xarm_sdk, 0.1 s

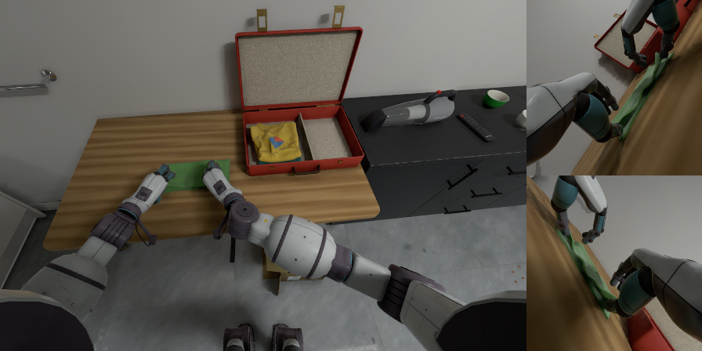R 562 162 43, 70 8 -71, 54 60 60, 33, tips 22 31 153, 30 85 155, 6 83 154. L 543 355 41, 70 8 -71, -66 46 -59, 33, tips 21 -31 153, 31 -84 155, 6 -83 154. Base. Head 0 56. Camera 111 0 727, 56 0 -83, 0 -100 0
right.set_servo_cartesian([562.1, 162.1, 42.8, 140.0, 22.1, 120.6])
right.set_gripper_position(236)
right.move_thumb(21.6, 30.5, 153.3)
right.move_index(29.9, 84.9, 155.0)
right.move_middle(5.7, 83.0, 154.3)
left.set_servo_cartesian([543.0, 355.3, 41.5, -140.3, 21.9, -107.5])
left.set_gripper_position(232)
left.move_thumb(21.1, -30.8, 153.2)
left.move_index(30.6, -84.5, 154.7)
left.move_middle(5.9, -83.0, 154.1)
base.move(0.0, 0.0, 0.0)
head.move(0.1, 56.1)

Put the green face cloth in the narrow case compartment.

right.set_servo_cartesian([562.1, 161.1, 44.7, 140.4, 21.9, 120.7])
right.set_gripper_position(254)
right.move_thumb(21.7, 30.1, 153.3)
right.move_index(29.8, 85.9, 155.0)
right.move_middle(5.7, 85.7, 154.6)
left.set_servo_cartesian([543.0, 355.8, 44.0, -140.8, 21.7, -107.7])
left.set_gripper_position(251)
left.move_thumb(21.2, -30.4, 153.1)
left.move_index(30.6, -85.3, 154.8)
left.move_middle(5.7, -86.0, 154.4)
base.move(-0.1, 0.1, 0.0)
